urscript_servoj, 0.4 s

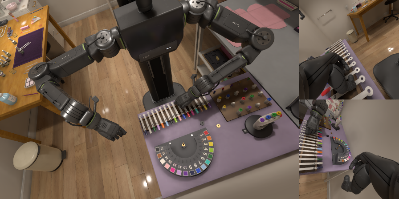R joints 71 87 -67 123 100 -58 -15, 425 -293 214, 0 0 -100, 67 74 0, 10, tips 15 23 91, 15 56 91, 5 37 62, -8 34 55, -18 32 50. L joints 60 46 -94 123 76 -46 -12, 308 36 20, -17 0 -98, -4 100 1, 6, tips 15 -26 90, 15 -53 92, 5 -36 62, -8 -34 55, -18 -33 50. Torso joints 694. Base. Camera 684 -107 809, -51 -2 -86, 30 93 -20
servoj([1.2443, 1.5246, -1.1737, 2.1396, 1.7494, -1.0114, -0.2600]) # right
rq_move(222) # right
set_thumb([0.015, 0.023, 0.091]) # right
set_index([0.015, 0.056, 0.091]) # right
set_middle([0.005, 0.037, 0.062]) # right
set_ring([-0.008, 0.034, 0.055]) # right
set_little([-0.018, 0.032, 0.050]) # right
servoj([1.0537, 0.8017, -1.6444, 2.1422, 1.3246, -0.7984, -0.2173]) # left
rq_move(235) # left
set_thumb([0.015, -0.026, 0.090]) # left
set_index([0.015, -0.053, 0.092]) # left
set_middle([0.005, -0.036, 0.062]) # left
set_ring([-0.008, -0.034, 0.055]) # left
set_little([-0.018, -0.033, 0.050]) # left
set_torso([0.694])
set_base([0.000, 0.000, 0.0000])

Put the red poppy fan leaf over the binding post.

set_ring([-0.008, 0.034, 0.056]) # right
servoj([1.0436, 0.7982, -1.6487, 2.1271, 1.3212, -0.7893, -0.2303]) # left
rq_move(240) # left
set_thumb([0.015, -0.028, 0.090]) # left
set_index([0.015, -0.051, 0.092]) # left
set_middle([0.005, -0.037, 0.062]) # left
set_little([-0.017, -0.033, 0.050]) # left
set_base([0.000, 0.000, 0.0002])
